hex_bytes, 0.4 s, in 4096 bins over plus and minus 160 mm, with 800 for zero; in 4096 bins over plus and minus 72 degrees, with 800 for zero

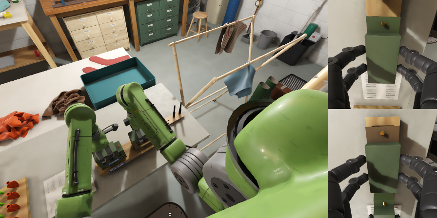R -112 631 362, 0 100 1, 54 0 -84, 52, tips 19 -33 146, 18 35 146, -18 35 146, -18 -33 147. L -254 631 268, 0 100 0, 54 0 -84, 52, tips 18 33 146, 18 -34 146, -18 -34 146, -18 34 146. Base. Camera 1616, 0 78 62, 100 0 0

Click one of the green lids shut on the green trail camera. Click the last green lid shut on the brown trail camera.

AB46796398087F27FE79A8007B280C80084A7FF8008577FF80079C80249C67A62F80C7F959777080086280D8007B77FD8007B77FD8008657FD800800800
